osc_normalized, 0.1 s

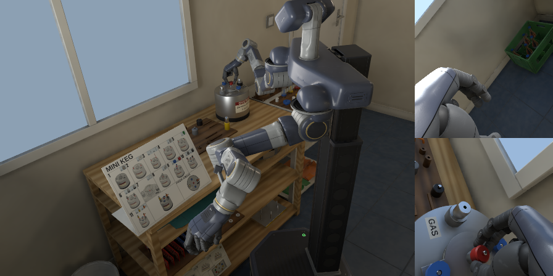R 247 -733 216, 0 0 -100, 99 -10 0, 16, tips 15 31 124, 24 62 125, 6 63 125, -10 40 63, -21 39 57. L 444 501 258, 0 0 -100, -95 -33 0, 45, tips 15 -17 124, 24 -76 126, 7 -77 125, -10 -40 66, -21 -40 60. Base. Camera 406 1125 979, 1 -85 -52, -100 4 -8

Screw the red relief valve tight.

[0.000, 0.000, 0.000, -0.002, 0.001, -0.325, 0.98, 0.000, 0.000, 0.000, 0.000, 0.000, 0.000, 0.000, 0.000, 0.000, 0.000, 0.000, 0.000, -0.001, 0.001, -0.007, 0.000, 0.000, 0.000, 0.000, 0.000, 0.000, 0.08, 0.000, 0.000, 0.000, 0.000, 0.000, 0.000, 0.000, 0.000, 0.000, 0.000, 0.000, 0.000, 0.000, 0.000, 0.000, 0.000, 0.000, 0.000]
